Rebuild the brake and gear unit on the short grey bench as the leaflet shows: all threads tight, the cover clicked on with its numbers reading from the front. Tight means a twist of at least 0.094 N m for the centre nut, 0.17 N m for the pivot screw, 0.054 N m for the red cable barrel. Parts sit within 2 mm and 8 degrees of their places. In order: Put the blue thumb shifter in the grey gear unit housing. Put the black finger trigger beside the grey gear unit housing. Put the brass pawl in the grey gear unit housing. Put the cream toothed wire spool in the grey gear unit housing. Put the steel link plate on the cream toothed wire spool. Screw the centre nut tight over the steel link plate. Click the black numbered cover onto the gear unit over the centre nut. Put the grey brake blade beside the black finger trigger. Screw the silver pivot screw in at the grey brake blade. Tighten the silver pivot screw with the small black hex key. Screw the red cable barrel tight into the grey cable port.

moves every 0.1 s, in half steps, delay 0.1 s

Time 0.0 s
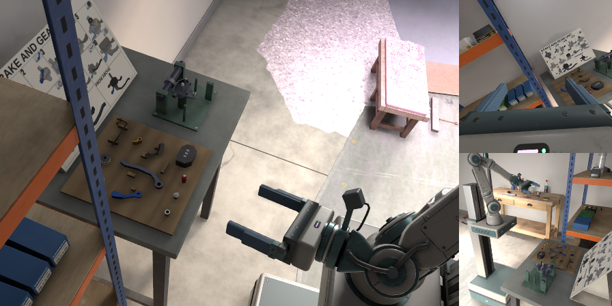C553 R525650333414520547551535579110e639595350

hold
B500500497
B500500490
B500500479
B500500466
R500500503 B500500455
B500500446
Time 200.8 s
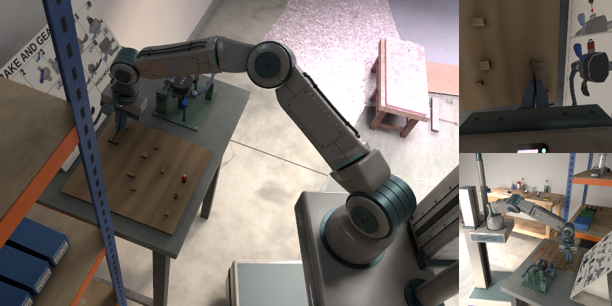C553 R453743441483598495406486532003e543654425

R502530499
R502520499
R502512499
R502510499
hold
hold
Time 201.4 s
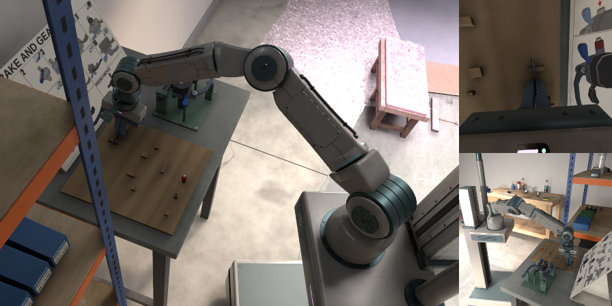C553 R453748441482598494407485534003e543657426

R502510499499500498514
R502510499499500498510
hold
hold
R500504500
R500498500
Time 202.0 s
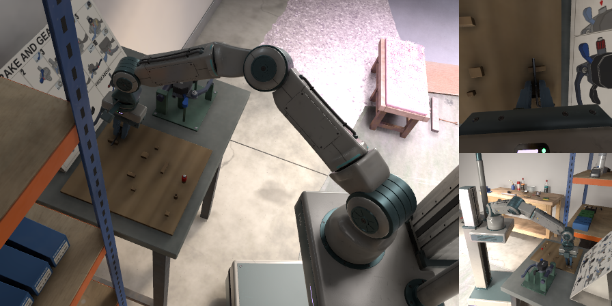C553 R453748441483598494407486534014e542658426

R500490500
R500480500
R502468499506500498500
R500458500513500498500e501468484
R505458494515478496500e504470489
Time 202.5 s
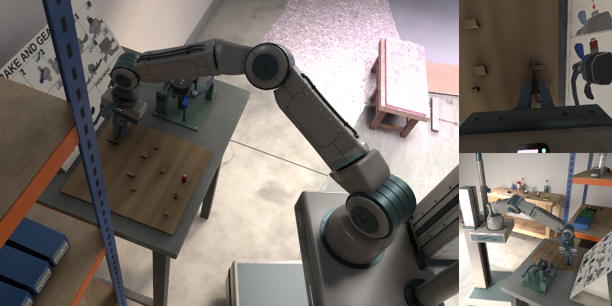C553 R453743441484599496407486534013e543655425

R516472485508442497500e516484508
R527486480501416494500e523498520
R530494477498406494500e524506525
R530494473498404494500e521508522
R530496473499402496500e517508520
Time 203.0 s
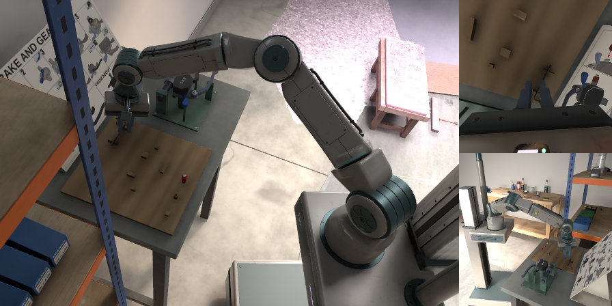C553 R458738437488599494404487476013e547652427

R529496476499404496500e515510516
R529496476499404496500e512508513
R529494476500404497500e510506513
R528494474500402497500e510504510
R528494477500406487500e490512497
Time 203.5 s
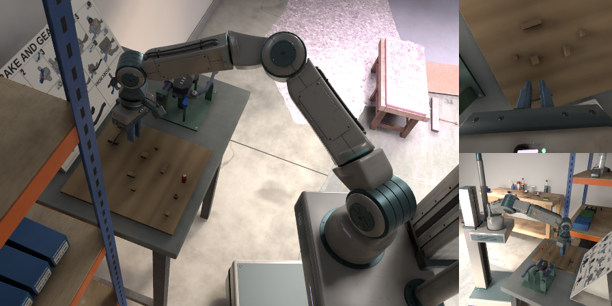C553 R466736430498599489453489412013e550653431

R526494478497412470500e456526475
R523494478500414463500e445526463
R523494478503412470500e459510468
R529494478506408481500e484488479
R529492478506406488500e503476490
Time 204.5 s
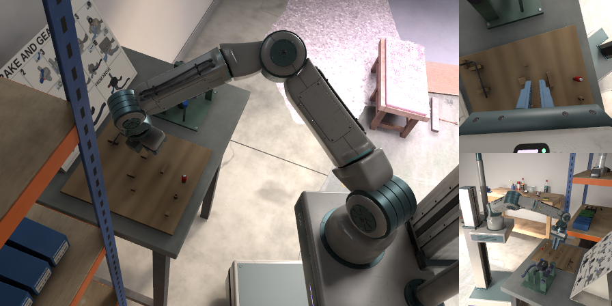C553 R480734419518595525590495456013e547649426

R560496450533426498500e524436475
R572496439547440502500e507432452
R577496433552454506500e488442437
R570496440547466510500
R555498454537478510500
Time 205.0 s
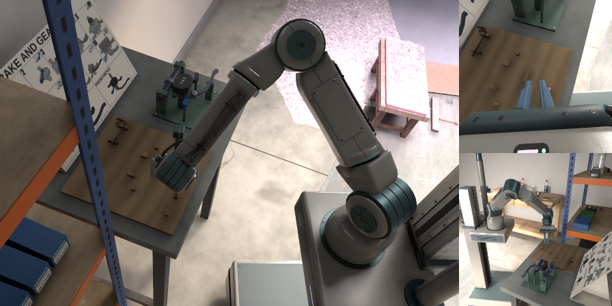C553 R496733405494580560600500510013e551634418

R534500472523486508500
R515500486
hold
R500500500
R500502500502500499500
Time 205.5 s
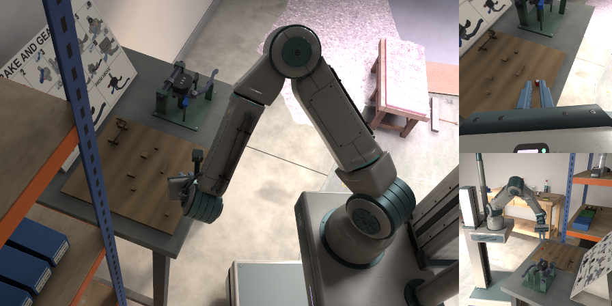C553 R502733400485570570598503518013e547631410

R500500500
hold
R500502503500500500511
R498524524498500501500
R494546545500500503500e496532531
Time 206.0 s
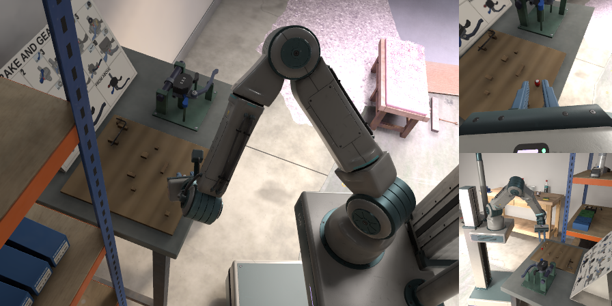C553 R502734400485569571598502518024e546631409

R495554544e490540530
R497546522e484536519
R501526504500498500500
hold
hold
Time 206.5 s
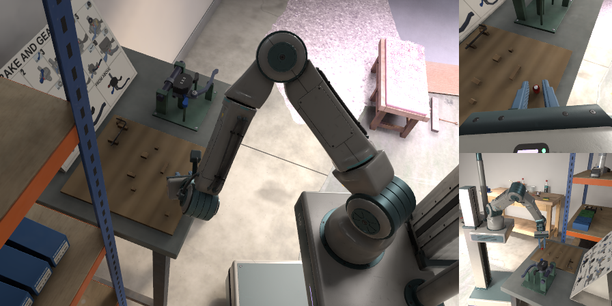C553 R501744407484569570598503519024e544639414

R500500500
hold
R500500500500500500476
hold
hold
hold
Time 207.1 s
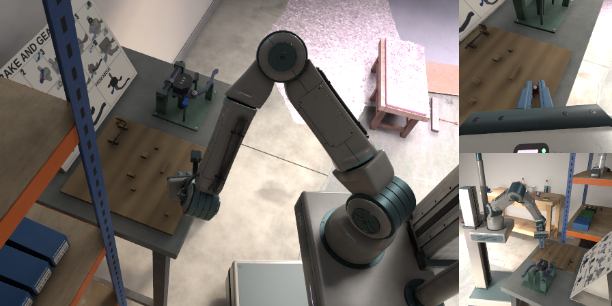C553 R501744407484569570598503519012e544639415

R500492500
R500478500
R500466500
R500462500
R500470500
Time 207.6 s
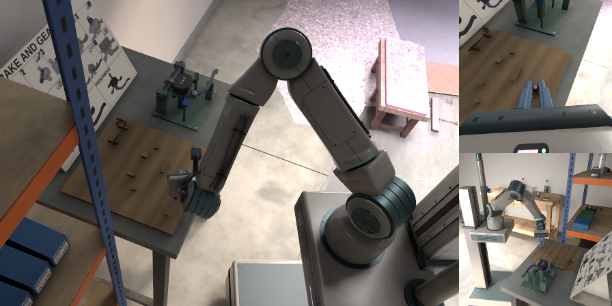C553 R501740407484569570598503519011e546636414

hold
hold
hold
hold
R498498507494518502500e505506514
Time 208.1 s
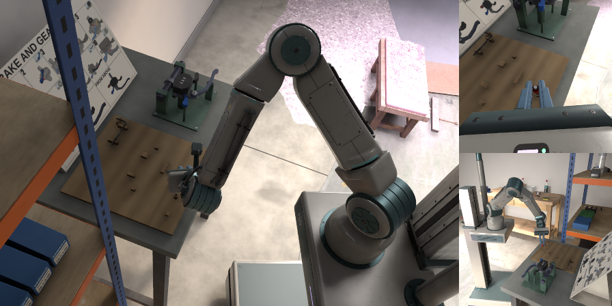C553 R501736407484569570598503519011e548632413

R495496516485538504500
R491496532473560508500
R489494538467576512500e524514539
R488494541466584518500e528520547
R488494541470586523500e531520544
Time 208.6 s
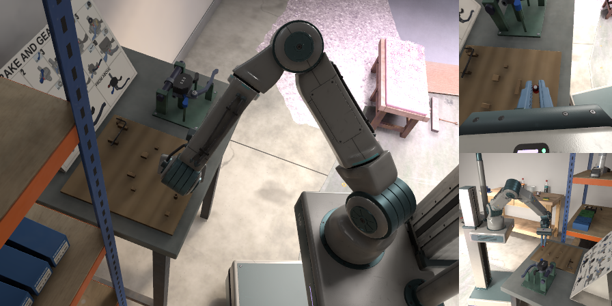C553 R499735413509582557596509473011e552636421

R488494541474586529500e536514541
R488492541478586534500e539510538
R488492541483584538500e542502533
R488494541489584538500e543496528
R487492542496586541500e542490519
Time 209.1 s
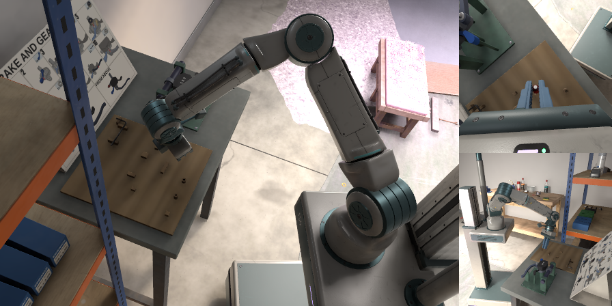C553 R496733422517594530554516418011e560638428

R487492542501586542500e537482510
R488492544508584541500e529476498
R487492542516584541500e515472486
R485490544523584538500e499472476
R485490544527586532500e480476467
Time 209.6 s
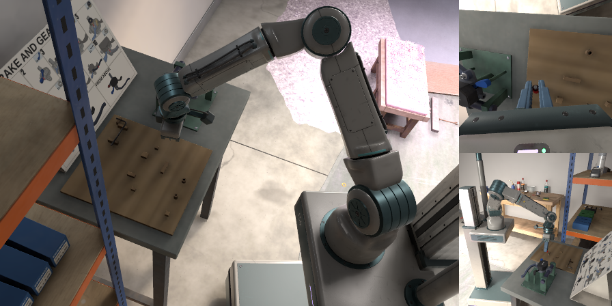C553 R493731433503597524477524406011e568633430

R484488545533586528500e461484462
R485488546537584522500e446496461
R484488545542584516500e431514461
R485488546544584509500e420534463
R484488545544586502500e408558464
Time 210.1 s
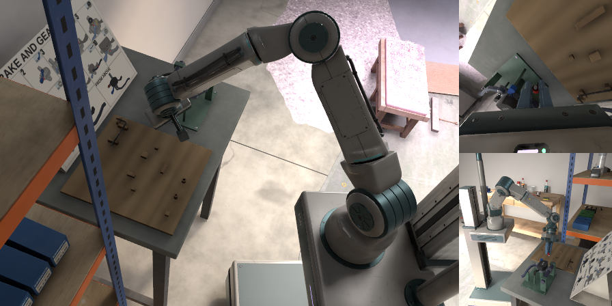C553 R489729445510588547416533456011e558631421

R484488545542584496500e403578467
R490500543536570491500e415588476
R496516541524550489500
R501522532514528492500
R503520520
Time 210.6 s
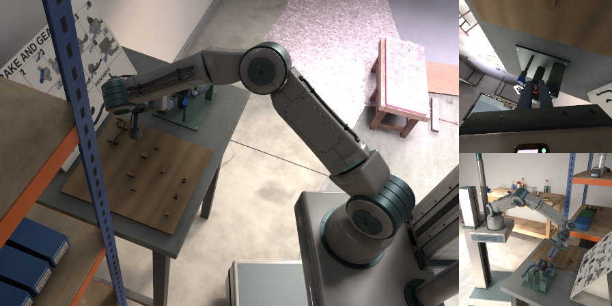C553 R486729456547570554412540525011e537649414

R504510509
R502504503
hold
hold
hold
R506506501497500500500
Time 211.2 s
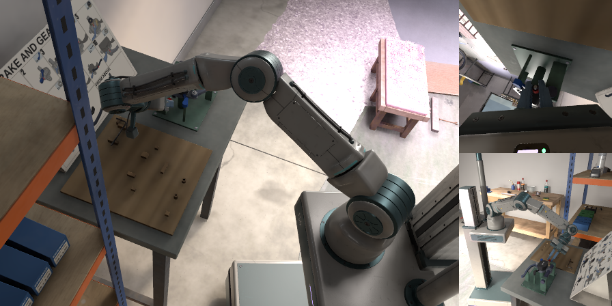C553 R487732459551568553414541530011e535653415

R510512503
R509510506497498500500
R505504506
R503500508
R503500508
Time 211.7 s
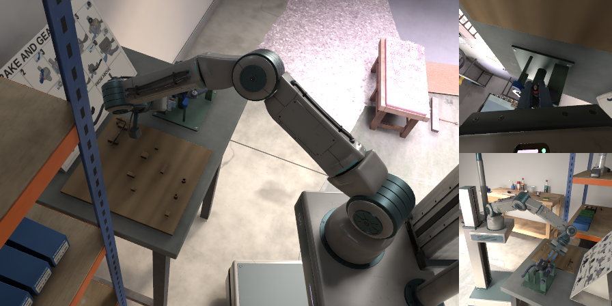C553 R488734460550569552414541529011e536653416

R503500508
R503498508
R502498506
R502500506
hold
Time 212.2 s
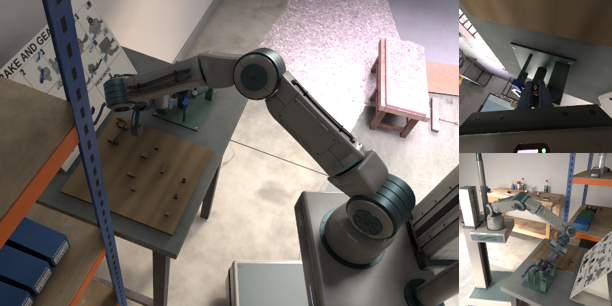C553 R489733461550569552414541529011e536653416

hold
hold
R501500502
R504500505
hold
hold
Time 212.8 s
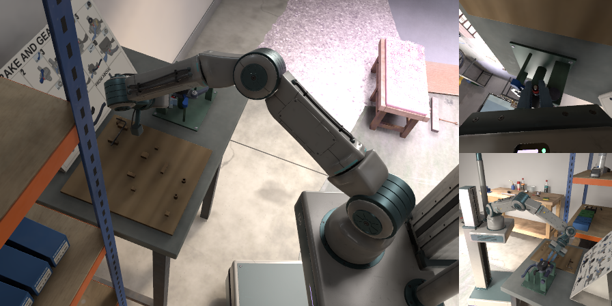C553 R489734462550569552414541529011e536653417

R502500503504502505500
R502500503505502514500
R504500505510502530500
R502502506516502548500e548440514
R502502506521502562500
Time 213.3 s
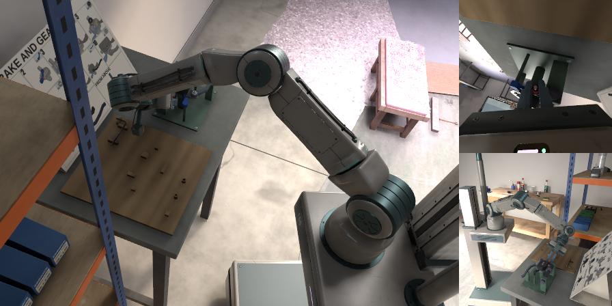C553 R489734462544571555410532530011e539649417

R502502506523502568500
R504500505523502568500e550436497
R504500505521504562500
R505500504515504551500
R505498504512506543500
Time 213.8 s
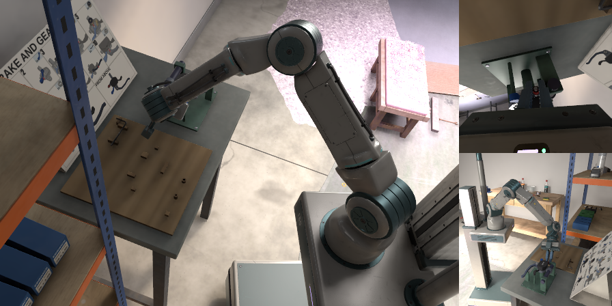C553 R488734462504572569408476531011e551634417

R505496504508506531500
hold
hold
hold
R507496500
R506496495
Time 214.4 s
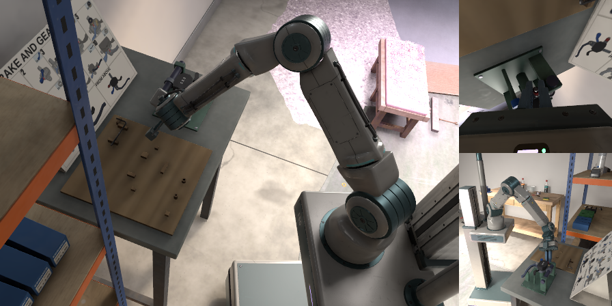C553 R487734463492569572414459529010e553631416

hold
R506496495
hold
R506496495
hold
R505498496501506504514
R503500498501506504507
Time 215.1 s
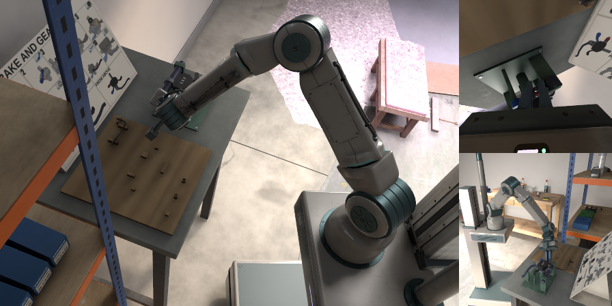C553 R487734463492568572414459529010e553631416

R494494499
R494486492
R498480487492500506500
R496470485474498502500
R492464489453494498500e558482531
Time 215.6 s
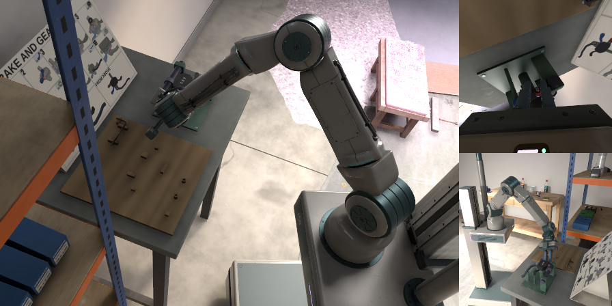C553 R488734462494572569413463532017e554630416

R486460498439490495500e567502557
R479458506433488497500e562530573
R474458515430488497500e541558574
R470466520438488497500e517576562
R468472524453490500500
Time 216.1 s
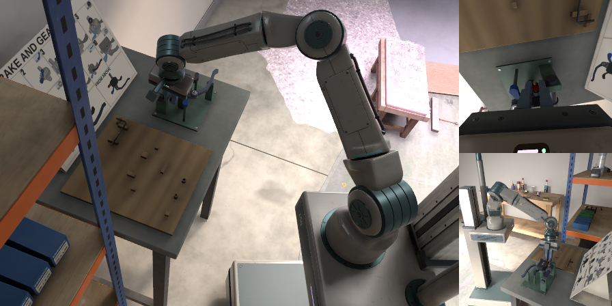C553 R487729462499599517407493537012e566637431

R469474526474494505500
hold
R469478526504500512500
R497504502503500500500 B500500500
R497504502503500500503
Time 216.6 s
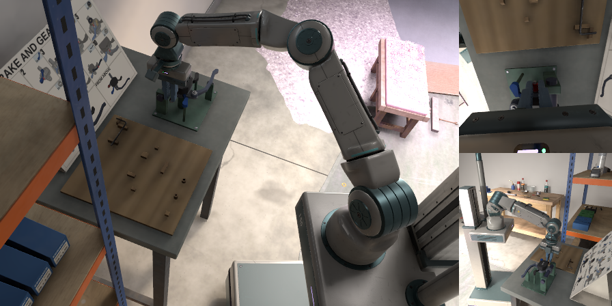C553 R487728462504600494406505534010e565649438

R492506503504500502496
R492504503
hold
R497500502
R502496503
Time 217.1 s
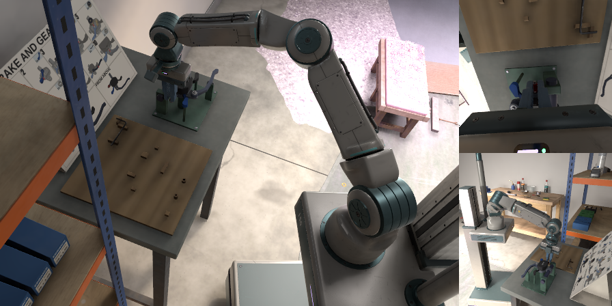C553 R487728462504600495406506534008e564648437

R505488504504500505500
R504478505508498514500
R499476506508498517500
R491484512
R482496516
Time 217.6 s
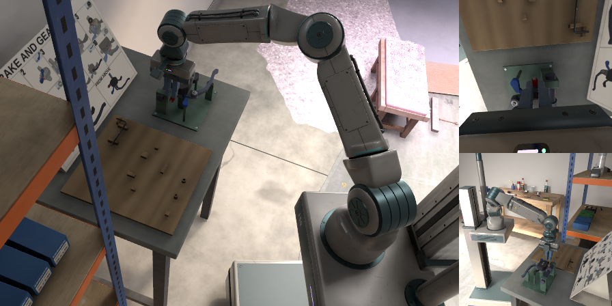C553 R487724464496600500406496533009e570643437

R476504515
R483504510501500502500
R492502506
hold
hold
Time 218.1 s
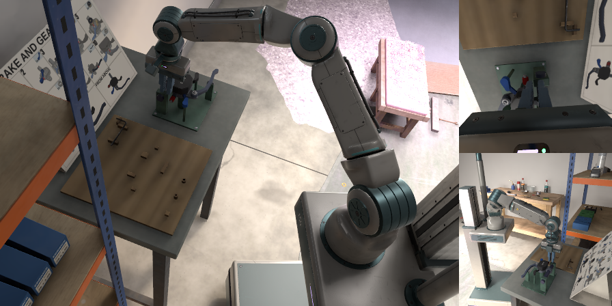C553 R484725466495600500406495533009e567646437

R500500500
R500500500500500500540
R499498498499500498540
R499500498499500498540
R496504498499500498516
R497510500
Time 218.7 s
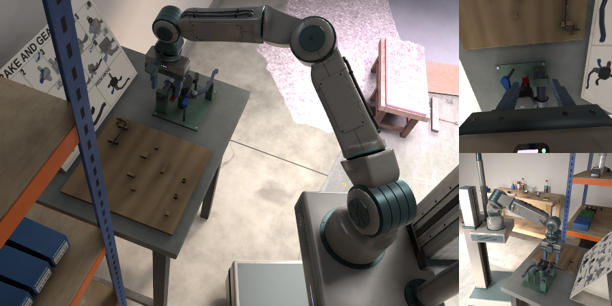C553 R483725466496600500406496533061e566646437

R497526500e498518507
R496540501e494524509
R490534503e489524506
R484514505e483518500
R487508502
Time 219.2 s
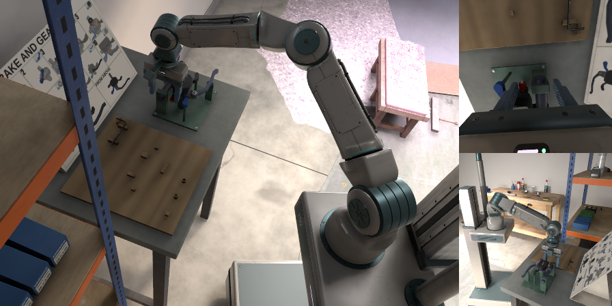C553 R482731467496600499406497533065e564650438

R487516502
R490528503
R488536504
R487538502
R487540502
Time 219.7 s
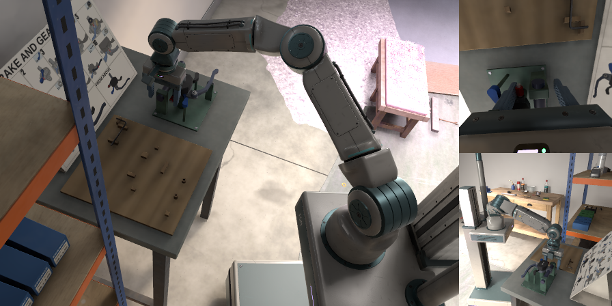C553 R482736467497600499406498534067e562654439

R487536502
R488528501
R496516498
R505506494
R508488494e515488504
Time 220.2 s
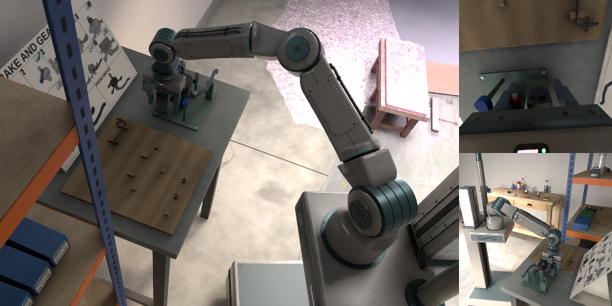C553 R482743467496600499406497534066e562656439

R506468495e513484500
R503446500e511476494
R498438501e506472491
R492452506e497484492
R486480508e488502494
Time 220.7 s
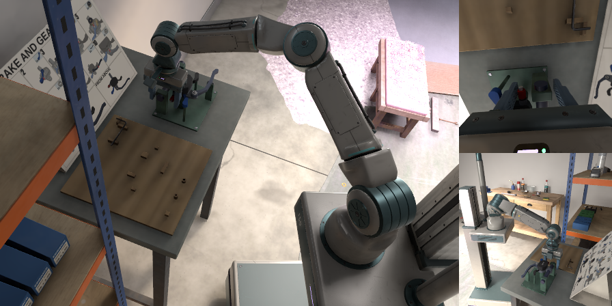C553 R482734466496600499406496533065e564651439

R486508505e486514498
R488518504e493514500
R488528504e494516502
R488538504e494518505
R487542502e494520505
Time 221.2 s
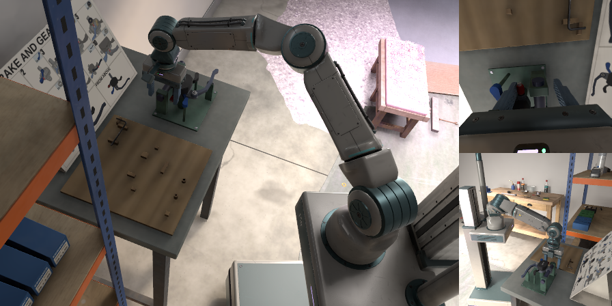C553 R482734467497600499406498534067e562653438

R487542502e494520505
R487538502e495520504
R488528501
R496518498
R505510494
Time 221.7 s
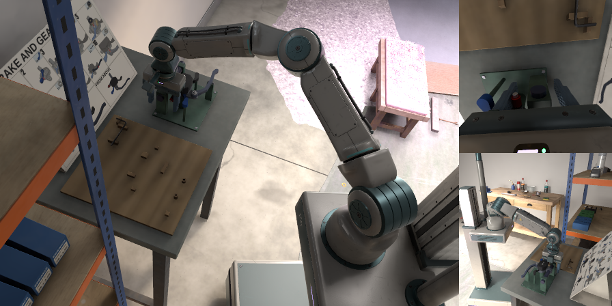C553 R482742467497600499406497534068e562656440

R508490494
R508470497
R504448502
R498440501
R491454504e498488494
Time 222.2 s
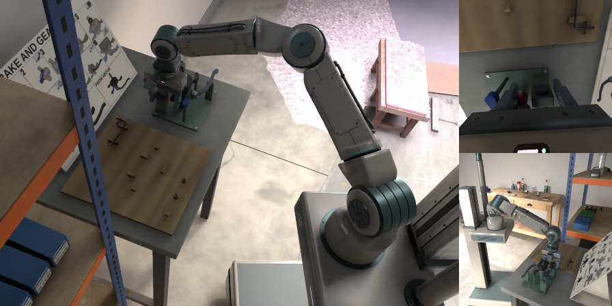C553 R483737466496600499406496533065e564652439

R485480506e490506497
R488506507e488516501
R489516506e491514502
R488528504
R488538504
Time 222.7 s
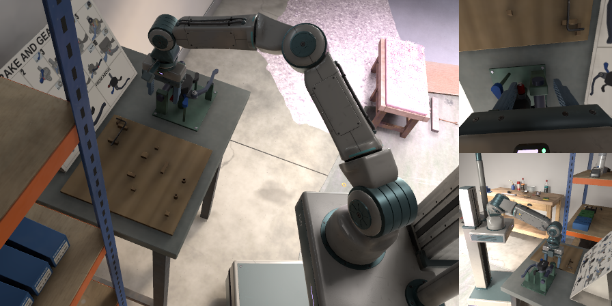C553 R482732466497600499406498534067e563652438

R488542504
R488542504
R487538502
R487528502
R487518502
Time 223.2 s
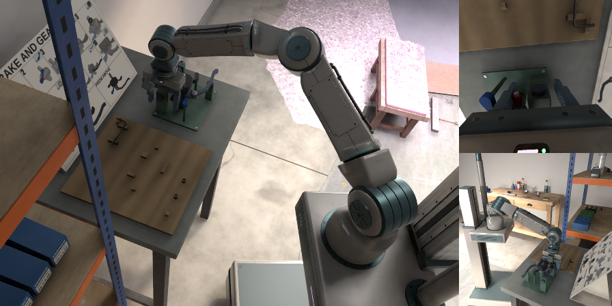C553 R482741467497600499406498534068e561656439

hold
R488506501
hold
hold
hold
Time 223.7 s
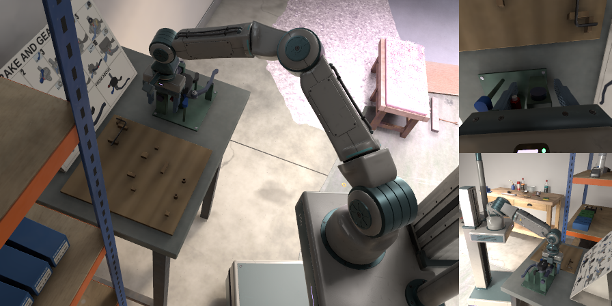C553 R482742467496600499406497534068e562656439

hold
R498504497
R508502494
R508488494e514488502
R506468498e512484499
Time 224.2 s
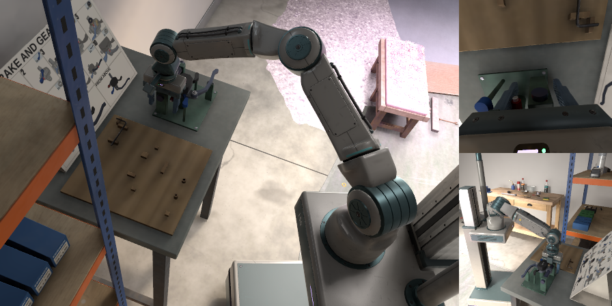C553 R482743466496600499406496534065e563655440

R501446502e508478494
R500440503e506474491
R489456506e494490492
R479482508e480508493
R479508506e480518497
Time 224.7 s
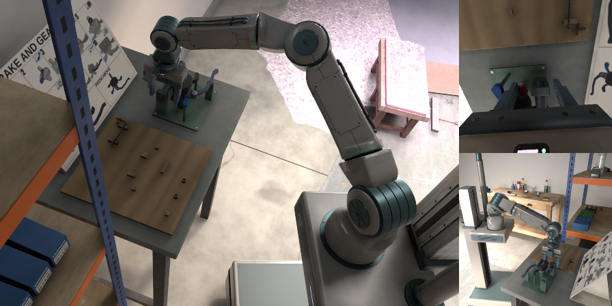C553 R482732467496600499406496533066e564651438

R482516506e487516500
R484530505e492516503
R484540505e494520505
R481544504504498505507
R481544504
